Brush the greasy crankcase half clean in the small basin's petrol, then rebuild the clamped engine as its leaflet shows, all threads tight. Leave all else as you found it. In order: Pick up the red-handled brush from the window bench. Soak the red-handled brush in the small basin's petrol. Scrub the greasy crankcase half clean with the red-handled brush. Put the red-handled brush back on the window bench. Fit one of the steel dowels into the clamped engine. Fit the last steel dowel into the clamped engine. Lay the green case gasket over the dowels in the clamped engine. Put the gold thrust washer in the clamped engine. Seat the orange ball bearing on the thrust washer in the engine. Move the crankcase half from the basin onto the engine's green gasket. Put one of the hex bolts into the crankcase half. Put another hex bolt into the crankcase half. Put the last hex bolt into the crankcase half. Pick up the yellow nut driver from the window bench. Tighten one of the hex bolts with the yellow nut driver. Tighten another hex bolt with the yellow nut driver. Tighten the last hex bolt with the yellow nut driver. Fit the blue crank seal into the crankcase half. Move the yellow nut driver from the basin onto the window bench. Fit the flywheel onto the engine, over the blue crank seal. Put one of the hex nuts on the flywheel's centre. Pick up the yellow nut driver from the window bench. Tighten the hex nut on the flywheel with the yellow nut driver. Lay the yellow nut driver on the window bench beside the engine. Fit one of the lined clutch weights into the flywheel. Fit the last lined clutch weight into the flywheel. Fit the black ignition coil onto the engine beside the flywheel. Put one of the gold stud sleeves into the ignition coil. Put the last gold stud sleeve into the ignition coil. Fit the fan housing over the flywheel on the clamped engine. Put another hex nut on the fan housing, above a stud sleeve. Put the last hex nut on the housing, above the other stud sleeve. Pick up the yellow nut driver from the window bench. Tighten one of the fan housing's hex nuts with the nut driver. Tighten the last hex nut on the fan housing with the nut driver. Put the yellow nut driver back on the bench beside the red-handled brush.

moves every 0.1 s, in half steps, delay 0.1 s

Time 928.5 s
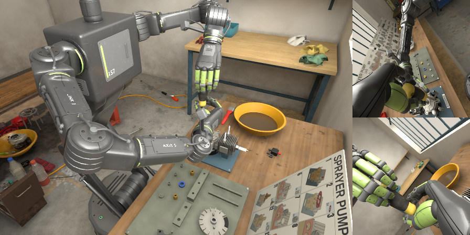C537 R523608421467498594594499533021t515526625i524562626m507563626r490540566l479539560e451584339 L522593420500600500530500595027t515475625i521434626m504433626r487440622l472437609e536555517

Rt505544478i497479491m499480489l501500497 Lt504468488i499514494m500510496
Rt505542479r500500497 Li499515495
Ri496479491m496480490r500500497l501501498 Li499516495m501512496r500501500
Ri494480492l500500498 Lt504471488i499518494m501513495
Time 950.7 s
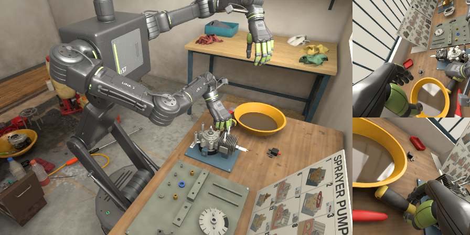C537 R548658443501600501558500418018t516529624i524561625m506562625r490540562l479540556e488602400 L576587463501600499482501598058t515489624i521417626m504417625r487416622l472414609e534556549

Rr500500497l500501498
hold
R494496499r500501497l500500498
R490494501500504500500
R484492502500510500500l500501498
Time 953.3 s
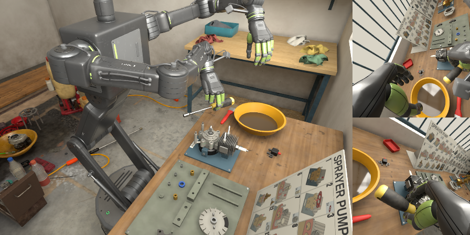C537 R539628445502600501534501406017t516529624i525561626m507562625r490543556l478542551e495577399 L576587463501600499482501598058t515489624i521417626m504417625r487416622l472414609e534556549

R494470495510484481500e496472461 L476488477500484500500
R491442489520468462500e486446416 L456478455500466500500
R484432476527460454500e471454390 L438470437500454500500e504466480
R481434470531458455500 L431468431500446500500e507452467
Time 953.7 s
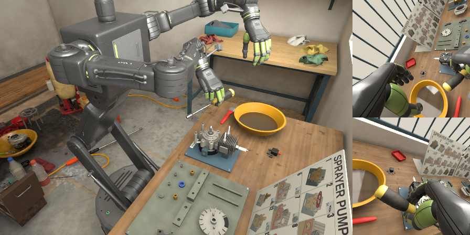C537 R539620444520597513549501413017t516529624i525561626m507562625r490543556l478542551e494571390 L570584457501600500465501594058t515489624i521417626m504417625r487416622l472414609e534554548

R480436460537456458500 L429466426500442500500
R479448452540456462500t504527490i496485494m498485493 L431470429500442502500
R476460443544456464500 L433468429500442500500
R474470437548456467500 L433466431500442500500
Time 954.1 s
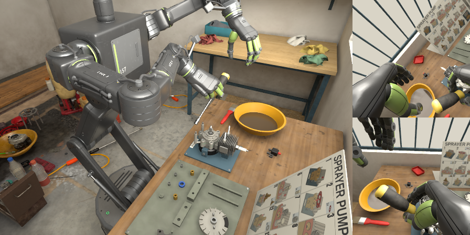C537 R535607436539579548575503434017t516529624i523561626m506562625r490543556l478542551e478570360 L555577441501600500429501571058t515489624i521417626m504417625r487416622l472414609e537542537

R474482435545458474500e338542397 L434468435500446500500e493430395
R476490439542462480500e354522431 L440472440500452500500e483436396
R481494448540468484500e386508456 L451476451500458500500e480450405
R486498458531474489500e426492476 L461480464500468500500e481466426
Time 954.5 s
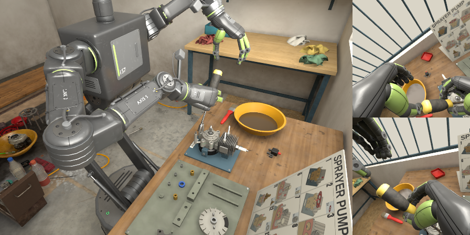C537 R530602423532550581592504461017t516529624i522561626m505561625r490543556l478542551e445578337 L541571426501600500408501538058t515489624i521417626m504417625r487416622l472414609e536527515

R491500469527480493500e457472486 L469484471500474502500e480474440
R495498473527482495500e481444490 L473486473500476502500
R493494469527482495500e500422498 L471484471500474500500e489488469
R492490461529478493500e514420503 L458480459500466500500e466476422
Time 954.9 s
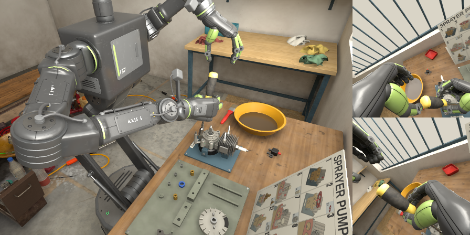C537 R527601416520530593597505478017t516529624i522561626m505561625r490543556l478542551e434572333 L535568419501600500402501518058t515489624i521417626m504417625r487416622l472414609e531521500

R493490455535476494500e521450506 L447480446500458500500e448470402
R485496466528476499500t502528490m500487494e519482506 L449490449500460498500e445478410
R489500485e512498503 L461516464500466498500e455488433
L480520484500478500500e470492459
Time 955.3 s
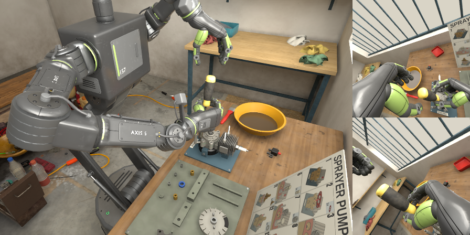C537 R525599407506510599600505493017t516529624i522561626m505561625r490543556l478542551e437561334 L525565409501600500400501492058t515489624i521417626m504417625r487416622l472414609e521516482

R501496508500500500500 L492510499e488496485
hold
hold
hold
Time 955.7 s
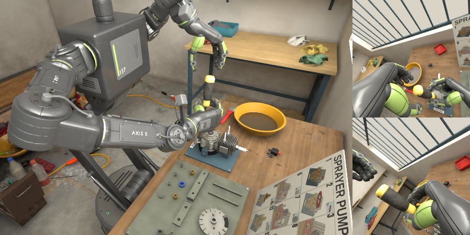C537 R525599407505509600600505495017t515529624i522561625m506561625r490543556l478542551e437561334 L523569407501600500402501482058t515489624i521417626m504417625r487416622l472414609e517514477

hold
L511516509489500509500
L524534519480500516500
L518544516485500512500
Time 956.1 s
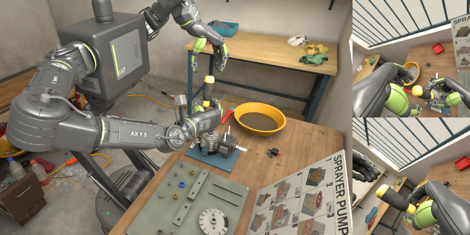C537 R525599407505509600600505495017t515529624i522561625m506561625r490543556l478542551e437561334 L524571407496600495402495482058t515489624i521417626m504417625r487416622l472414609e519515478

L505548507493500505500
Rt502528489i499485495 L496550500498500502500
L492544497
L494526497
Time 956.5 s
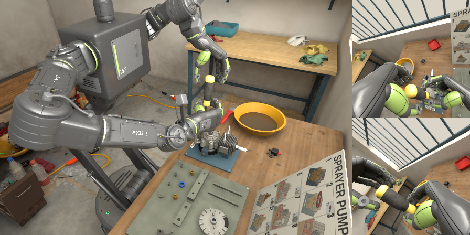C537 R525599407505509600600505495017t515529624i523560626m506562625r490543556l478542551e437561334 L526582408492599490402490483058t515489624i521417626m504417625r487416622l472414609e526521482

hold
L499498506
hold
hold
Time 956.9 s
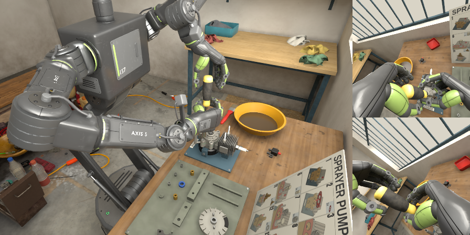C537 R525599407505509600600505495017t514529624i524560626m506562625r490543556l478542551e437561334 L525585407492599490402490483058t515489624i521417626m504417625r487416622l472414609e526522481

hold
hold
L500496504
hold
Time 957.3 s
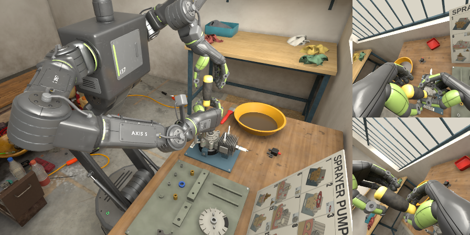C537 R525599407505509600600505495017t514529624i524560626m506562625r490543556l478542551e437561334 L525584407492599490402490483058t515489624i521417626m504417625r487416622l472414609e526522481

hold
L500498504
R498498504
L498500504500500496500t500494500i500505500m500505500r500505500l500504500
L493500505501500488500
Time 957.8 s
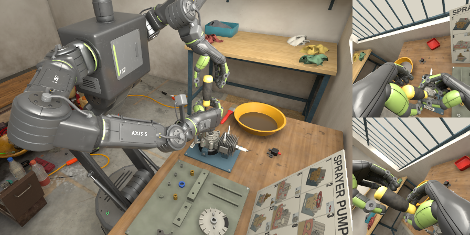C537 R525599407505509600600505495017t514529624i524560626m506562625r490543556l478542551e437561334 L525584408492599490402490483057t515489624i521417626m504417625r487416622l472414609e526522481

L491498505501500486500t500495500i500505500m500505500r500505500l500504500
Lt500496500i500505500m500505500r500505500l500504500
L498498502498500498500t500496500i500506500m500505500r500505500l500504500
Li500506500m500505500r500505500l500504500
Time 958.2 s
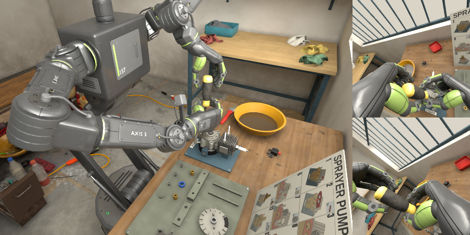C537 R525599407505509600600505495017t514529624i524560626m506562625r490543556l478542551e437561334 L524584408499600491402498483043t515483624i521424626m504424625r487424622l472421609e524520479

Lt500496500i500506500m500505500r500505500l500504500
L500498504t500496500i500506500m500505500r500505500l500504500
Lt500496500i500506500m500505500r500505500l500504500
Rt504528489 Lt500496500i500506500m500505500r500505500l500504500
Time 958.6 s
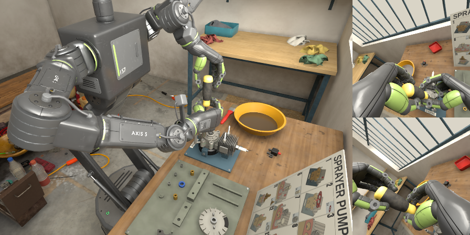C537 R525599407505509600600505495017t514529624i524560626m506562625r490543556l478542551e437561334 L525584408499599490402498483031t515478624i521432626m504431625r487430622l472426609e525520480

Lt500496500i500506500m500505500r500505500l500505500
Lt500499500i500506500m500501500r500505500l500505500
Lt500494499i500504499m500502499r500507500l500510500
Lt501483496i500508497m500504498
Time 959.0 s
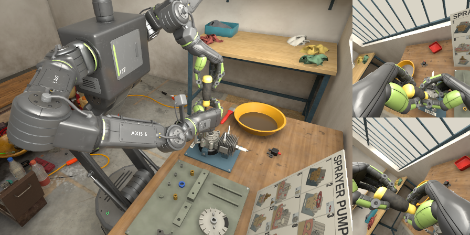C537 R525599407505509600600505495017t514529624i524560626m506562625r490543556l478542551e437561334 L525584408499599490402498483026t515477625i521437626m504434626r487436622l472431609e525520480

Lt502473491i500513495m500507497
Lt503472490i499515494m501508497
Lt503473491i499517494m501510497r500502500l500502500
Lm501511496
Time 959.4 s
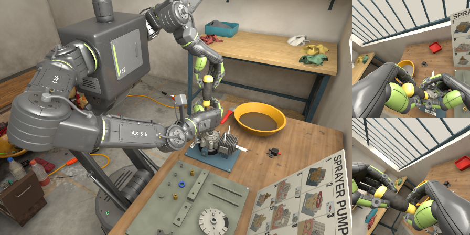C537 R525599407505509600600505495017t515529624i524560626m506562625r490543556l478542551e437561334 L525584408499599490402498483023t515473624i521437626m504433626r487441622l472439609e525520480

hold
Rt502515496i498493497m500493497
Rt501500500i500500501m500499500
Rt500498500i500502500m500502500
Rt500496500i500504500m500504500
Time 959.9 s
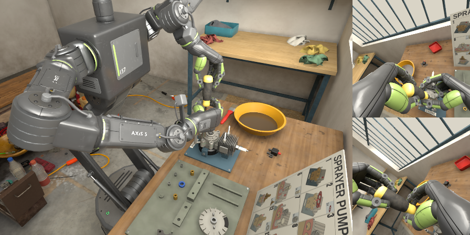C537 R525599407505509600600505495019t515528624i524561626m506563626r490543556l478542551e437561334 L525584408499599490402498483023t515473624i522437626m504434626r487443622l472441609e525520480

Rt500491500i500513499m500510500r500499502l500499501
Rt500487500i500516499m500514500r500496504l501497503
Rt500493500i500511500m500510500r500499505l500499504
Rr500499503l501499503
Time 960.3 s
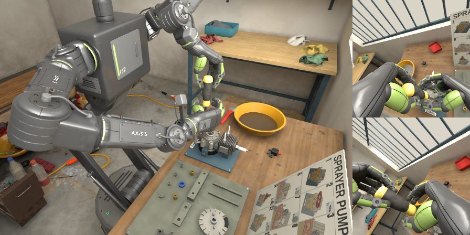C537 R525599407505509600600505495040t515518624i524573625m506573626r490541558l478540552e437561334 L525585408499599490402498483023t516473624i522437626m504434626r487443622l472441609e525521480

Rr500501504l501500505
hold
Rr500501503l500500504
Rr500500502l500500502
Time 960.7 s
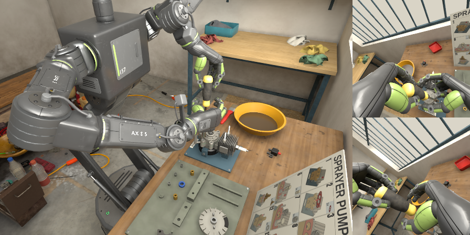C537 R525599407505509600600505495047t515516624i524578626m506578626r490541563l479539558e437561334 L525585408499599490402498483023t516473624i522437626m504434626r487443622l472441609e525521480

hold
Rr500499501
hold
Rr500499501
hold
R499498506
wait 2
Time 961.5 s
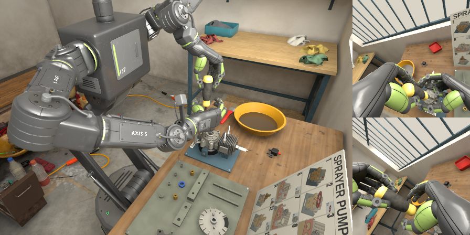C537 R525599408505509600600505495047t515516624i524578626m506578626r490540566l479539560e437561334 L525585408499599490402498483023t516473624i522437626m504434626r487443622l472441609e525521480

hold
R499496488
R499494470
R498494464e486502497
R496496461496498498500e486504497
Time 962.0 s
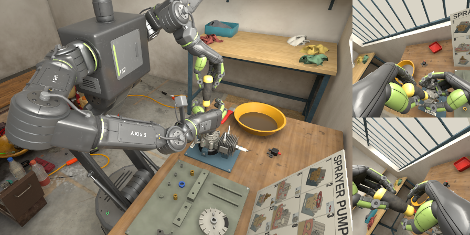C537 R525598404505509600600505495047t515516624i524578626m506578626r490540566l479539560e436560334 L525584408499599490402498483023t516473624i522437626m504434626r487443622l472441609e525521480

R497500451479494494500e486484499
R496504443459488490500e496466504
R495508451447484487500e496466504 Lt504473491e494496497
R494514463442482482500e496472504
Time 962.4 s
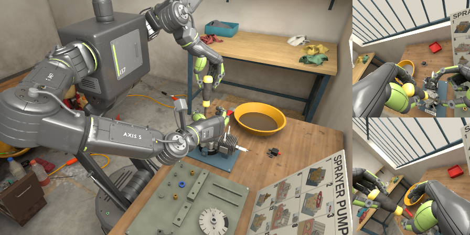C537 R524600393501525597600500499047t515516624i524578626m506578626r490540566l479539560e433557333 L525585408499599490402498483023t516473624i522437626m504434626r487443622l472441609e525521480

R493514467442482478500e498476504
R493516469442482476500e496478504
R493516469445482472500e484494498
R491516471445482470500e480500496
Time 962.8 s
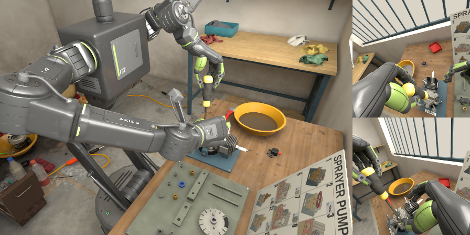C537 R523605384497564577598487515047t515516624i524578626m506578626r490540566l479539560e431551334 L525584408499599490402498483022t517473624i522437626m504434625r487443622l472441609e524520480

R489518471447482468500e476504496
R489518471449482465500e474508495
R489518475455484467500
R492514481465488472500 Lt501473490i498518493
